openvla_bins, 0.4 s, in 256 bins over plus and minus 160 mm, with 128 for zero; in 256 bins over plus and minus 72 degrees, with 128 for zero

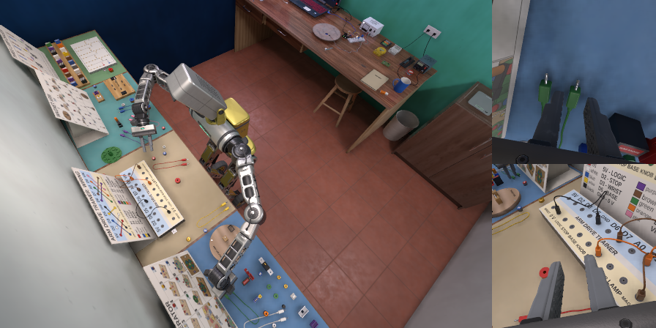R -508 -76 1172, 16 98 10, -97 18 -17, 24. L -75 589 1065, 19 64 74, 65 -65 39, 24. Base. Camera 1245, 8 -46 -88

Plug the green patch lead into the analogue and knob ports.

128 128 128 128 128 128 55 129 132 133 128 128 128 55 128 128 128
